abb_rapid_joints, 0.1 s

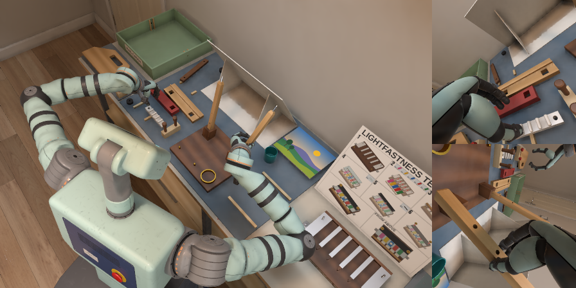R joints 54 48 -37 130 50 -89 10, 534 -114 191, 78 -28 -56, 34 94 0, 12, tips 13 28 106, 18 52 107, 1 51 107. L joints 62 85 -48 114 85 -76 73, 538 319 153, 0 1 -100, -100 0 0, 36, tips 13 -15 105, 18 -63 105, 4 -64 105. Torso joints 204. Base. Camera -150 -394 1192, 50 30 -81, 53 -85 1
T_ROB_R: MoveAbsJ [54.1,48.1,-37.1,130.3,50.3,-88.9,10.1], vmax, fine, tool0;
T_ROB_R: g_MoveTo 11.5;
T_ROB_R: Set_thumb [12.9,27.7,106.3];
T_ROB_R: Set_index [17.7,52.4,106.6];
T_ROB_R: Set_middle [1.1,51.3,106.7];
T_ROB_L: MoveAbsJ [61.7,84.6,-48.0,114.0,84.9,-75.8,72.6], vmax, fine, tool0;
T_ROB_L: g_MoveTo 36.3;
T_ROB_L: Set_thumb [12.9,-14.7,104.5];
T_ROB_L: Set_index [17.7,-63.2,105.5];
T_ROB_L: Set_middle [3.6,-64.0,104.9];
Set_torso [203.9];
Set_base [0.0,0.0,0.0];

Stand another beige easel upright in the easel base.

T_ROB_R: MoveAbsJ [57.1,41.6,-43.1,126.6,32.5,-86.9,6.1], vmax, fine, tool0;
T_ROB_R: g_MoveTo 0.0;
T_ROB_R: Set_thumb [14.5,61.9,91.0];
T_ROB_R: Set_index [16.8,35.6,100.5];
T_ROB_R: Set_middle [3.6,37.9,100.4];
T_ROB_L: MoveAbsJ [61.6,84.6,-48.0,114.1,84.9,-75.8,72.6], vmax, fine, tool0;
T_ROB_L: g_MoveTo 36.5;
T_ROB_L: Set_thumb [13.0,-14.6,104.5];
T_ROB_L: Set_index [17.7,-63.2,105.6];
T_ROB_L: Set_middle [3.6,-63.8,104.9];
Set_base [0.0,-0.1,0.0];
